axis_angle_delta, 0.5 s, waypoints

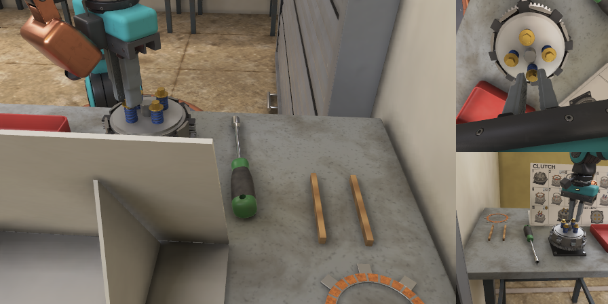R 576 162 118, 0 0 -100, 71 70 0, 17. Camera 1064 285 391, -79 2 -61, 3 100 0

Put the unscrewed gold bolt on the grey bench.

position: 0.0 0.1 0.0; rotation: 0.00 0.00 -1.00 64.1
